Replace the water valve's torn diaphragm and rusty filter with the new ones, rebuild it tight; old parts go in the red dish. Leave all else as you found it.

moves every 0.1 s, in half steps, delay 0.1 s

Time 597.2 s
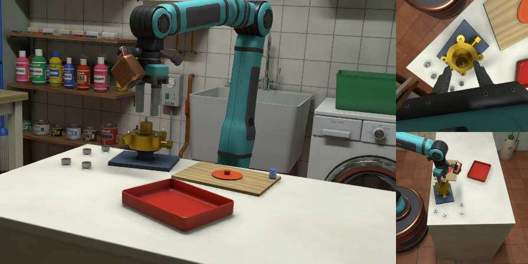C512 R468554559500600500570500428051

R501548501
R501536501
R501520501
hold
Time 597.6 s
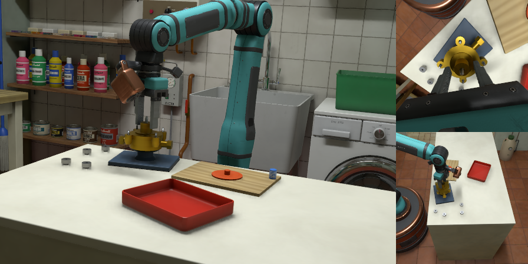C512 R468562559500600500570500428051

hold
hold
R500498503500500500460
R500498503500500500460
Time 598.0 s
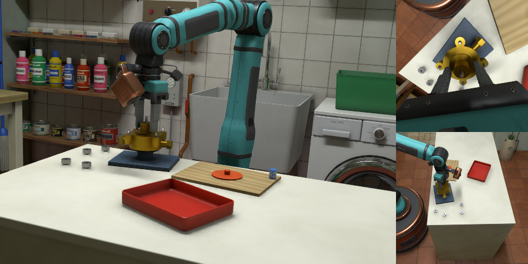C512 R468564559500600500570500428051

R501498501500500500462
R501498501
R501496501
R501484501
R501470501
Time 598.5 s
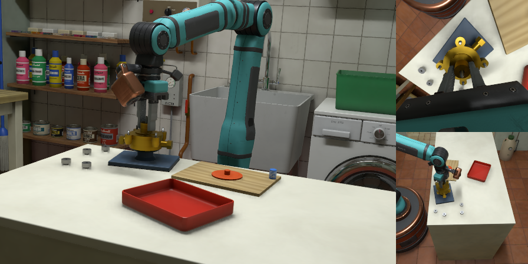C512 R468564559500600500570500428032

R501446501
R500430500
R496420490
R488424472
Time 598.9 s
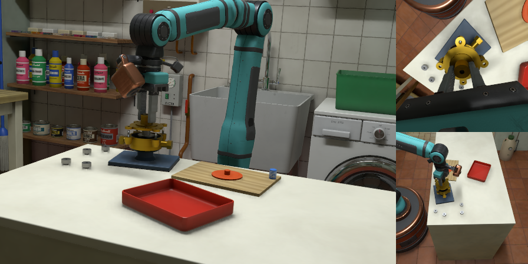C512 R468557559500600500570500428032

R475446437
R462472401
R453490376
R450496368
